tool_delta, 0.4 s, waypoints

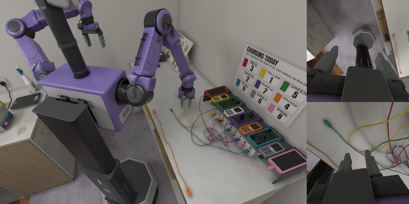R 149 684 702, 0 100 -1, 99 -1 -17, 36. L -383 341 928, 0 100 0, 95 0 -33, 94. Base. Camera 828, -6 67 74, 100 9 0

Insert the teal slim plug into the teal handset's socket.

R569417525500501459500 L500500500500500500500 B500500500
